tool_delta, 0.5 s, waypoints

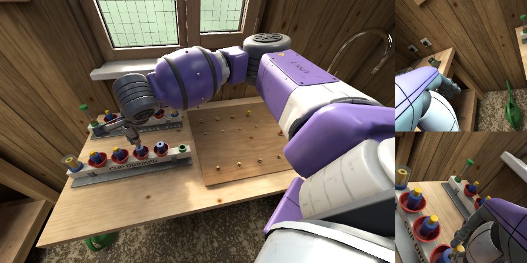R -199 338 305, 0 100 0, -69 0 72, 6, tips 15 36 124, 24 55 126, 6 58 125, -10 43 56. L -476 134 -107, 0 100 0, 69 0 -72, 96, tips 15 12 123, 21 -106 124, 4 -106 125, -13 -107 122. Base. Head -44 44. Camera 474, 0 70 72, 100 0 0

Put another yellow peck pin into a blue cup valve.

R500500510500500500494t502511497i498493497m500494497r500500500 L500500500 B500500500
